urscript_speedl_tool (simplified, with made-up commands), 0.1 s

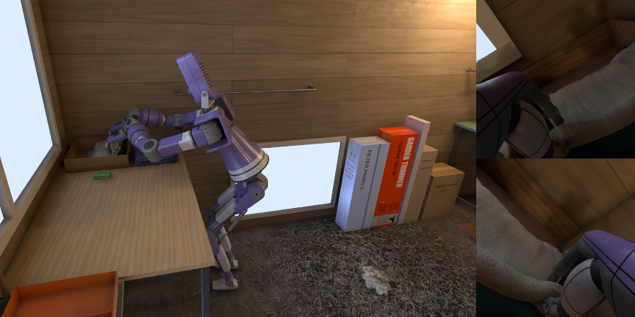R -775 754 1965, -20 97 17, -97 -16 -20, 20, tips 15 30 124, 21 64 126, 4 64 125, -13 67 122. L -724 754 1781, -19 98 10, 97 16 20, 22, tips 15 -28 124, 21 -64 126, 3 -65 126, -13 -64 122. Base. Camera 837, 1 40 92, 100 -2 0

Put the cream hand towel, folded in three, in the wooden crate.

right: speedl(in_tool([0.000, -0.004, 0.001, 0.04, 0.00, -0.01]), a=5)
right: rq_move(165)
right: set_thumb([0.000, 0.000, 0.000])
right: set_index([-0.001, -0.016, -0.004])
right: set_middle([0.000, -0.009, -0.001])
right: set_ring([0.000, 0.000, 0.000])
left: speedl(in_tool([0.001, 0.005, -0.003, -0.07, 0.00, -0.01]), a=5)
left: rq_move(162)
left: set_thumb([0.000, 0.000, 0.000])
left: set_index([0.000, 0.015, -0.005])
left: set_middle([0.000, 0.014, 0.001])
left: set_ring([-0.005, -0.024, 0.001])
set_base([0.000, 0.000, 0.00])
